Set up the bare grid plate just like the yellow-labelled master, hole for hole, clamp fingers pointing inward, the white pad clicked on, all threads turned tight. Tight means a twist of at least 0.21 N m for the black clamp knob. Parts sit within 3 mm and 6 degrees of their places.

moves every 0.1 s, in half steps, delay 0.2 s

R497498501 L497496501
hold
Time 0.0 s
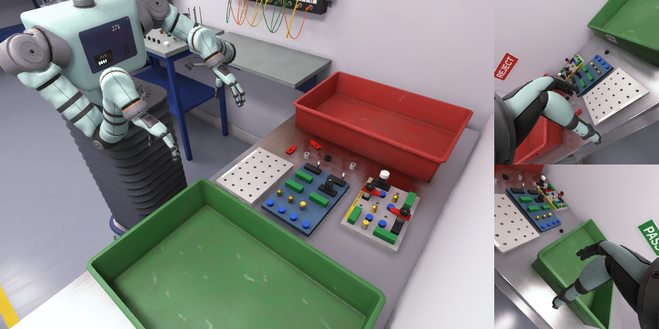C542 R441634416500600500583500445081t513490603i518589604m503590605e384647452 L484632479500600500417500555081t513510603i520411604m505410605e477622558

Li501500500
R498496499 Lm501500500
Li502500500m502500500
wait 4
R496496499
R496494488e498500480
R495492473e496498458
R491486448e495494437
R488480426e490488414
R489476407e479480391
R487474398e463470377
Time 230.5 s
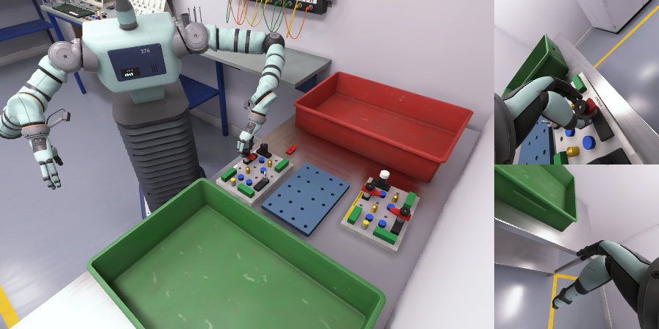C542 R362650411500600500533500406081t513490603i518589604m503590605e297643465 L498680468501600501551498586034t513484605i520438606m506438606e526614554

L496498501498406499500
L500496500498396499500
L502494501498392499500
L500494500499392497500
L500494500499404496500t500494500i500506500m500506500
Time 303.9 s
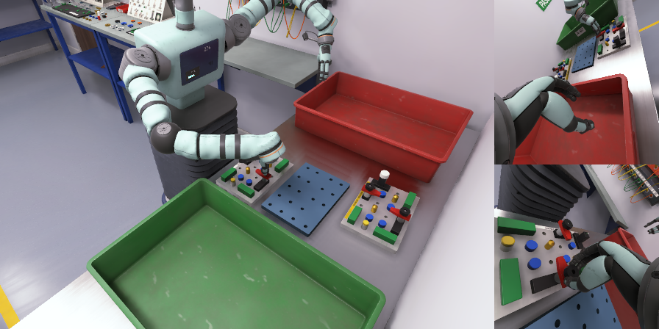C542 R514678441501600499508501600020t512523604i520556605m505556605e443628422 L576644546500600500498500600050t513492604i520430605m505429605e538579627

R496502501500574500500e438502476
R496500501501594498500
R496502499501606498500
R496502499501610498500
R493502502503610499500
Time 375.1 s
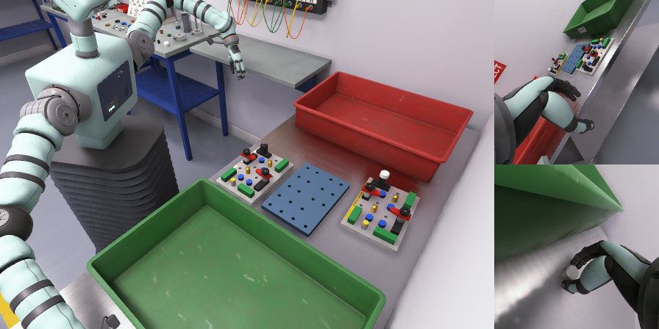C542 R446695289501600500592499460032t513517604i520561606m505562605e376626346 L488644553500600500449500586050t513492604i520430605m505429605e415579604

Rt500503500i500495500m500496500
Rt499497501i500501500m500496501
Rm500496500
Rm500498500
Rt501508498i500495499m500498498
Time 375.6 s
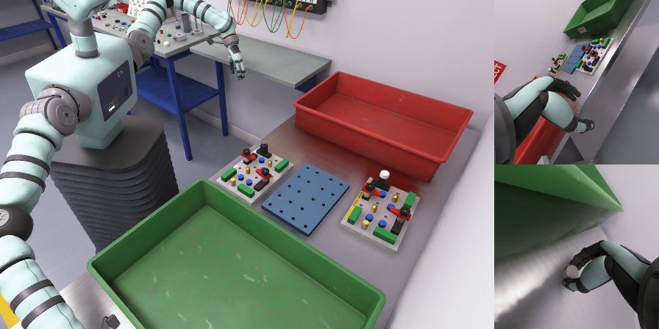C542 R446695289501600500592499460026t513519604i520558605m505557605e376626346 L488644553500600500449500586050t513492604i520430605m505429605e415579604

Rt501514497i499492499m500496498
Rt501510498i500493499m500497499
Rt500509498m500495499
Rt500511497i499494498m500494498
Rt501513497i499493498m500493497
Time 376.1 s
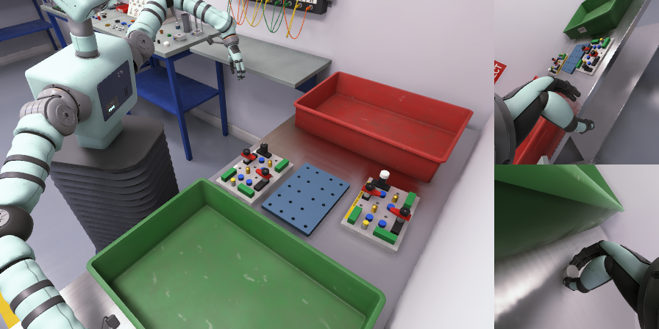C542 R446695289501600500592499460022t513522604i520556605m505556605e376626346 L488644553500600500449500586050t513492604i520430605m505429605e415579604

hold
Rt501514497i499492499
Ri499493498
R499492502
R499488502
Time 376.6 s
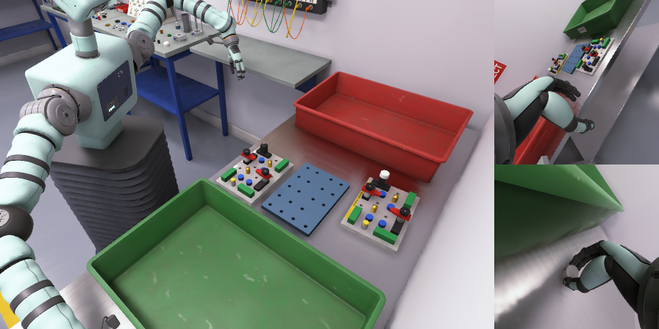C542 R446695289501600500592499460021t513522604i520555605m506555604e376626346 L488644553500600500449500586050t513492604i520430605m505429605e415579604

R497476501
R497460501
R499434504
R502410507
R509392516501498498500t501516495i499492498m499493498
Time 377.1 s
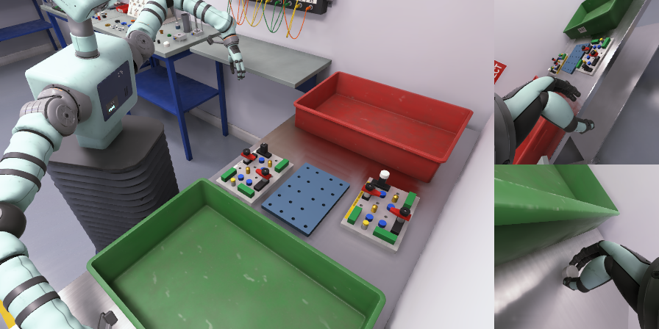C542 R446689289501600500592499460021t513521604i520555605m506555604e374622345 L488644553500600500449500586050t513492604i520430605m505429605e415579604

R518382526t501519494i498491497m499492497
R528392542500496500500t502521493i498490497m499491497
R538414556500494500500
R547446572502492501500i499489497
R553472589502492501500
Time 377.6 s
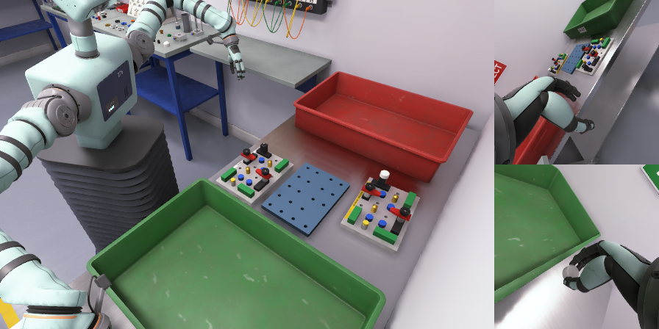C542 R452661296501600499593498462021t513522604i520555605m504555605e370603344 L488644553500600500449500586050t513492604i520430605m505429605e415579604

R555488602500492500500
R553494612501490498500
R551496618503490499500
R546496620502490501500
R541496623500490500500
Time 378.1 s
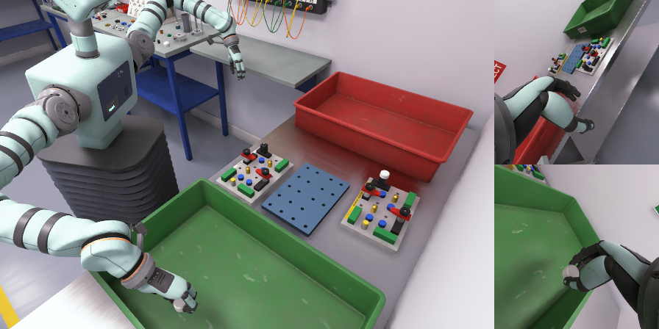C542 R467656323501600499595499470020t513523604i521555605m504555605e372599344 L488644553500600500449500586050t513492604i520430605m505429605e415579604

R537498623501490498500
R535498623503490499500
R532496624502490501500
R532496626502490501500
R530498625503490499500
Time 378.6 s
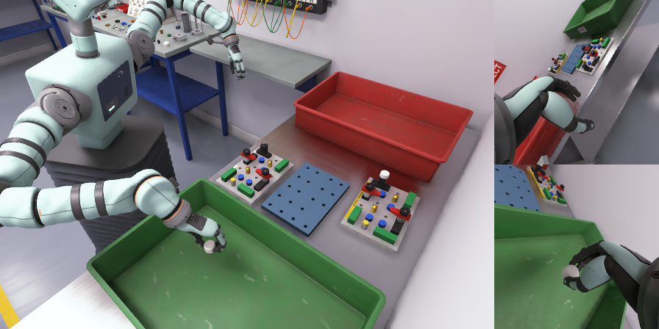C542 R478656356501600499598499478020t513523604i521555605m504556605e381606344 L488644553500600500449500586050t513492604i520430605m505429605e415579604

R530496625501490498500
R528496625500490500500
R528498625502490501500
R528498625502490501500
R530496625500490500500
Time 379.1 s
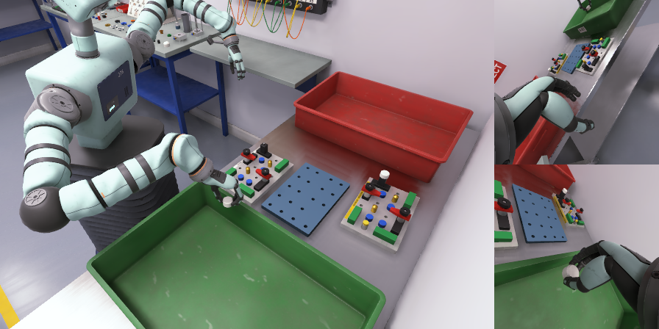C542 R487656391501600499599499487020t513523604i521555605m504556605e400617349 L488644553500600500449500586050t513492604i520430605m505429605e415579604

R530496625501490498500
R530496623501490498500
R530496623502490501500
R533498622502490501500
R533498622501490498500
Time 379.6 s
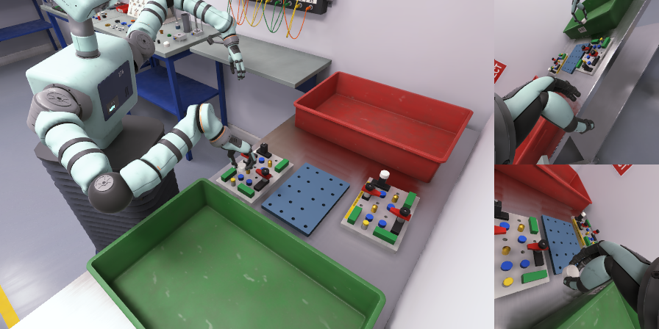C542 R496656425500600500600500496020t513523604i521555605m504556605e424623366 L488644553500600500449500586050t513492604i520430605m505429605e415579604

R534496620501490498500
R536496621501490498500t501519494i498488496m501491497
R536500619501490498500
R535508612503490499500
R530528594503492499500
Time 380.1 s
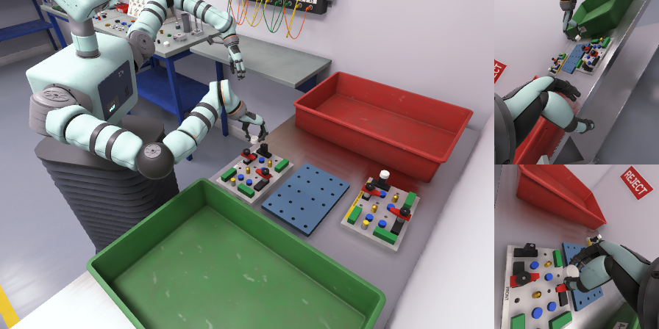C542 R507656460500600499600500506021t513522604i521555605m505556605e443623392 L488644553500600500449500586050t513492604i520430605m505429605e415579604

R523548572501494496500
R516560544501496496500
R510562520
R502546507
R499530497
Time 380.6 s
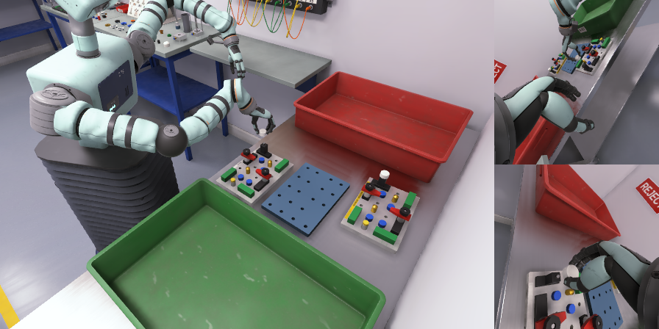C542 R514668481500600499599500511021t512522604i521555605m506556605e447626416 L488644553500600500449500586050t513492604i520430605m505429605e415579604

R499514497t503516495i498490497m499492497
R499504497t503513497i498491498m499494498
hold
hold
Rt501514496m500494498
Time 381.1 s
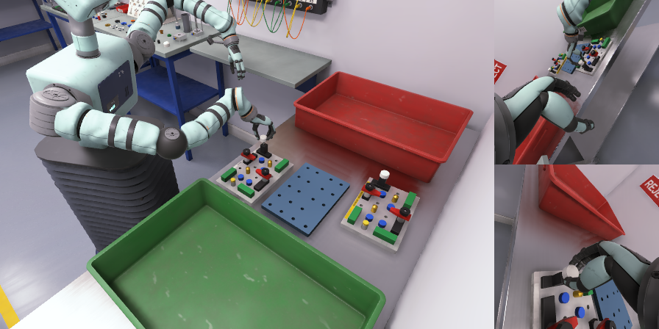C542 R514674481501600500599499511021t513522604i520555605m505556605e446630418 L488644553500600500449500586050t513492604i520430605m505429605e415579604

hold
hold
hold
hold
R495496496
R496496494
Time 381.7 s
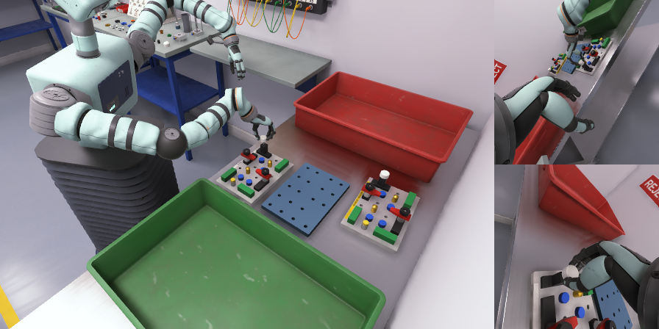C542 R514674481501600500599499511021t513521604i520555605m505555605e446630418 L488644553500600500449500586050t513492604i520430605m505429605e415579604

hold
hold
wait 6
R499498497
R503498497
R506500496
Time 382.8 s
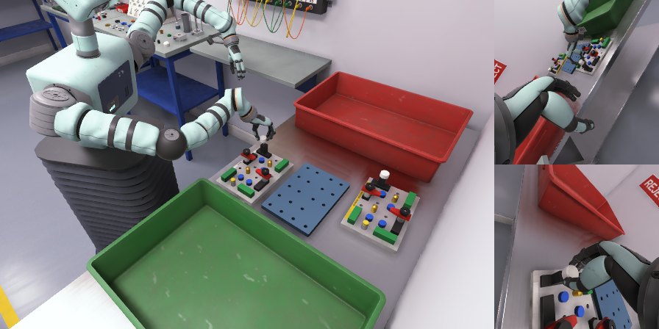C542 R514674481501600500599499511021t513521604i520555605m505555605e446630417 L488644553500600500449500586050t513492604i520430605m505429605e415579604

R504500495
R499502497
R496504499e501496503
R496506499
R497508497
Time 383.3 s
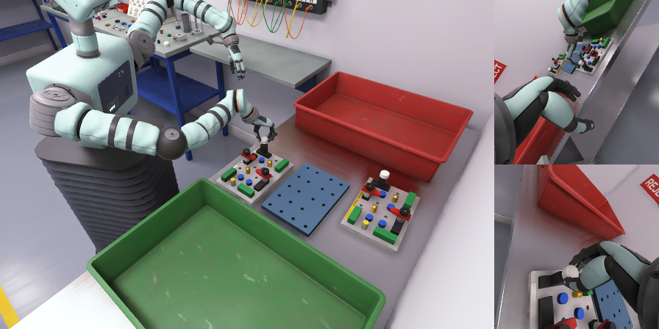C542 R515675480501600500599499511021t513521604i520555605m505555605e446630418 L488644553500600500449500586050t513492604i520430605m505429605e415579604

R497508497
R499506497
hold
hold
R496496499
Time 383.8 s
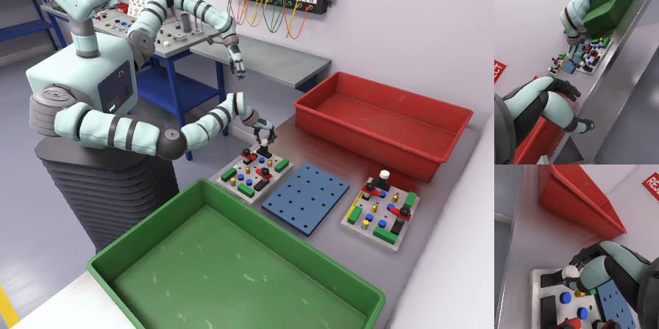C542 R515678480501600500599499511021t513521604i520555605m505555605e446631418 L488644553500600500449500586050t513492604i520430605m505429605e415579604

hold
Rt502519494i498489496m500493498
R498498499t502520494
R498500499t502521493i498487495m500491497
R496504499
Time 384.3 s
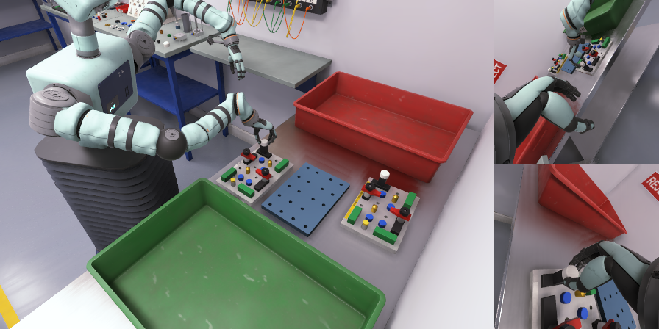C542 R515678480501600500599499511021t513522604i520554605m505555605e446631418 L488644553500600500449500586050t513492604i520430605m505429605e415579604

R497508497
R497512497t503524492i498486495m500490496
R496516499t503527491i497485495m499489496
R498514499t503529489i497484494m499488495
Rm499488496
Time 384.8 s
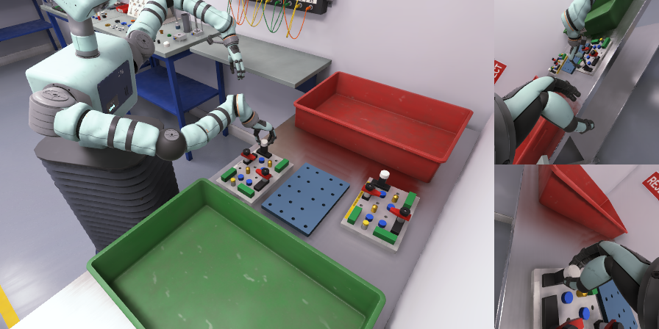C542 R515679480501600500599499511019t513522604i520553604m506554605e445631418 L488644553500600500449500586050t513492604i520430605m505429605e415579604

hold
hold
R498508495t502519494i499490497m500492498
R498504495500500500500t501505499i500498499m500498499
R497502497t500499500i500501500m500501500
R497496497t500499500i500501500m500501500
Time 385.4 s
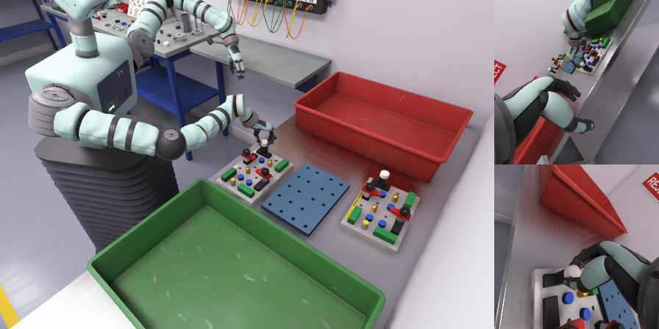C542 R515680480501600500599499512019t512522604i519553605m505554605e445632418 L488644553500600500449500586050t513492604i520430605m505429605e415579604

R497484497t500499500i499502500m500502500
R497466497t500501500i499500500m500500499
R497440497t500497500i499504500m500504500
R495416496t500491499i501511500m500511500
R491396490t501486499i501516500m500515500
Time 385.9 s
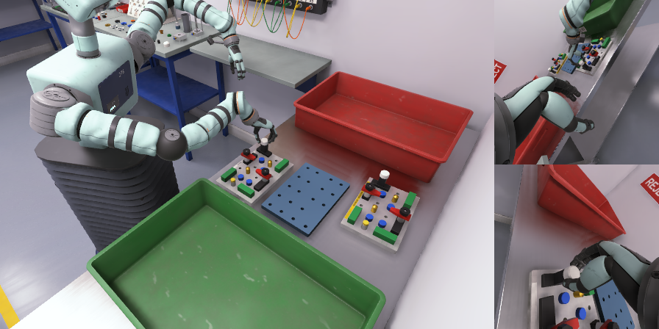C542 R515675480501600500599499511025t512519605i518556605m505557604e446630417 L489644553500600500449500586050t513492604i520430605m505429605e415579604

R486384480500504500500t501490500i501512500m500511500e512444477
R479392465500506500500t500495500i501506500e508446465
R469412451499506502500e502460454
R461444435499510502500e494478440
R457474423499512502500
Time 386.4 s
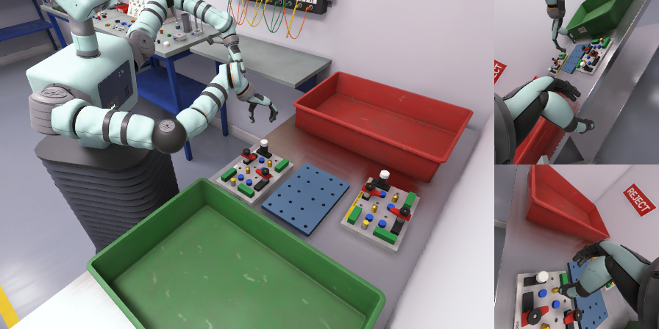C542 R512648474502600500600498509051t513507604i520571605m505571605e448618410 L488644553500600500449500586050t513492604i520430605m505429605e415579604

R457492423499512502500
R462502433499510502500
R474508455499506504500
R483508475499504504500
R491506488
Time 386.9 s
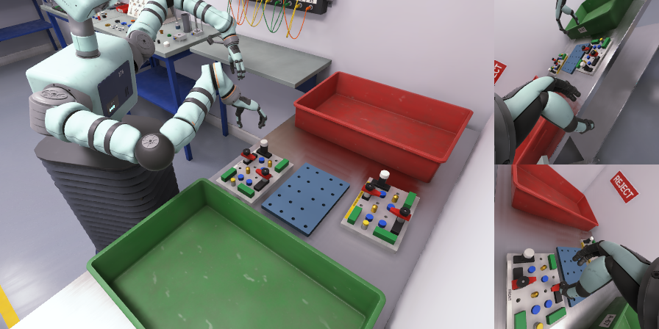C542 R502643456502600500600498499051t512508604i520571605m505571605e444616392 L488644553500600500449500586050t513492604i520430605m505429605e415579604

hold
R498498495
hold
hold
hold
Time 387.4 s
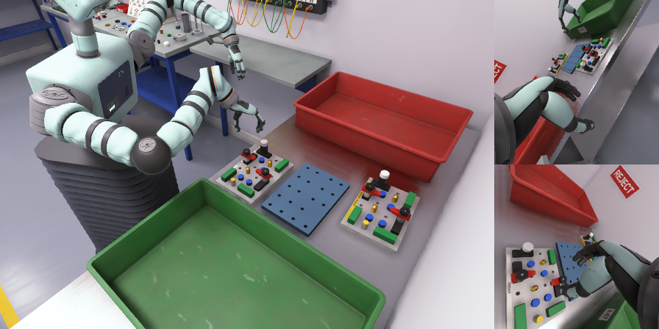C542 R500645454500600499600500498051t512508604i520571605m505571605e443617389 L489644553500600500449500586050t513492604i520430605m505429605e415579604

hold
hold
hold
hold
hold
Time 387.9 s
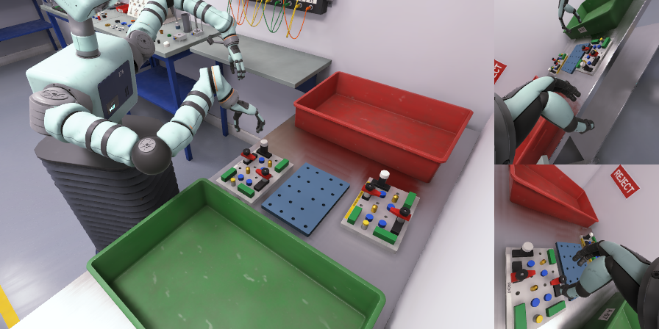C542 R500645454500600499600500498051t512508604i520571605m505571605e443617389 L488644553500600500449500586050t513492604i520430605m505429605e415579604

hold
hold
hold
hold
hold
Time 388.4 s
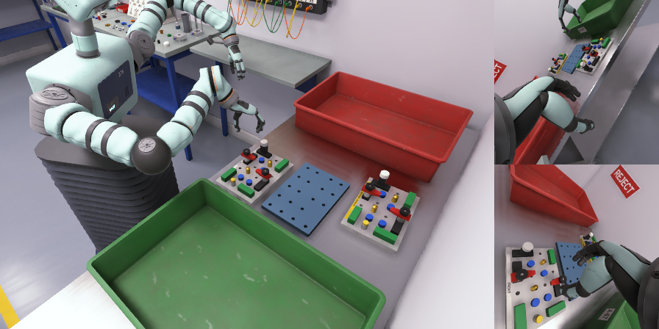C542 R500645454500600499600500498051t512508604i520571605m505571605e443617389 L488644553500600500449500586050t513492604i520430605m505429605e415579604

done
